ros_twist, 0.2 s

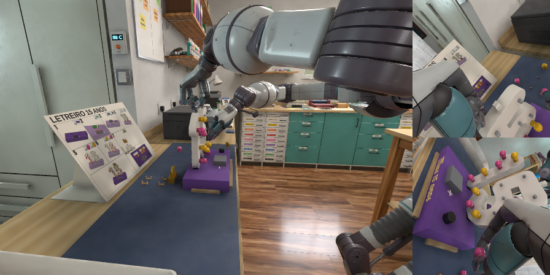R 768 -178 109, 53 -8 -84, 40 90 17, 5, tips 21 40 153, 24 75 154, 9 55 80. L 823 -23 249, 1 0 -100, -91 42 -1, 0, tips 29 -55 100, 27 -52 150, 8 -55 93. Base. Camera 683 716 354, 12 -96 -27, -99 -13 0

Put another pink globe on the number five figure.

right_twist: {linear: {x: -0.108, y: 0.138, z: 0.051}, angular: {x: -0.49, y: -1.20, z: 0.50}}
right_gripper: {position: 0.000}
right_thumb: {thumb_x: 0.000, thumb_y: 0.000, thumb_z: 0.000}
right_index: {index_x: 0.000, index_y: 0.000, index_z: 0.000}
right_middle: {middle_x: 0.000, middle_y: 0.000, middle_z: 0.000}
left_twist: {linear: {x: 0.000, y: 0.000, z: 0.000}, angular: {x: 0.00, y: 0.00, z: 0.00}}
left_gripper: {position: 0.000}
left_thumb: {thumb_x: 0.000, thumb_y: 0.000, thumb_z: 0.000}
left_index: {index_x: 0.000, index_y: 0.000, index_z: 0.000}
left_middle: {middle_x: 0.000, middle_y: 0.000, middle_z: 0.000}
cmd_vel: {linear: {x: 0.000, y: 0.000}, angular: {z: 0.00}}
